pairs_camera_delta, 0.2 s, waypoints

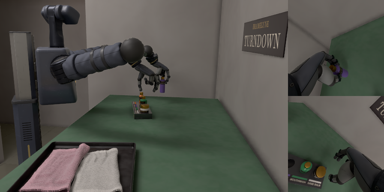R 19 -36 1329, -1 98 21, 100 3 -8, 54, tips 15 12 125, 24 81 126, 7 81 126, -10 40 66, -22 39 60. L 121 -92 1648, -1 98 21, -94 7 -33, 27, tips 15 -25 124, 24 -66 125, 6 -67 125, -10 -41 57, -21 -41 53. Base. Camera 404, 1 -98 -21

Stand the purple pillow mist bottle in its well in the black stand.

R: position x=+18 y=+5 z=-20 rotation rx=+0.5 ry=-3.6 rz=-0.8 grip=+1 thumb thumb_x=-1 thumb_y=+0 thumb_z=+0 index index_x=+0 index_y=+0 index_z=+0 middle middle_x=+0 middle_y=+0 middle_z=+0 ring ring_x=+0 ring_y=+0 ring_z=+0 little little_x=+0 little_y=+0 little_z=+0 | L: position x=-29 y=-8 z=-41 rotation rx=+0.0 ry=+3.7 rz=+0.8 grip=-15 thumb thumb_x=+1 thumb_y=-12 thumb_z=-3 index index_x=-1 index_y=+7 index_z=-2 middle middle_x=+0 middle_y=+5 middle_z=-2 ring ring_x=-1 ring_y=+0 ring_z=-1 little little_x=+0 little_y=-1 little_z=-2 | base forward=+0 left=+0 turn_left=+0.0
